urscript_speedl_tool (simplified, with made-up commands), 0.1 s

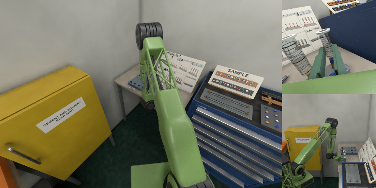R 277 648 666, 92 -1 39, 39 -1 -92, 18. Base. Head -5 44. Camera 742, 0 69 72, 100 0 0

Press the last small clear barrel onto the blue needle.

speedl(in_tool([-0.023, -0.003, -0.001, 0.00, 0.00, 0.00]), a=5)
rq_move(255)
set_base([0.000, 0.000, 0.00])
set_head([0.00, 0.00])
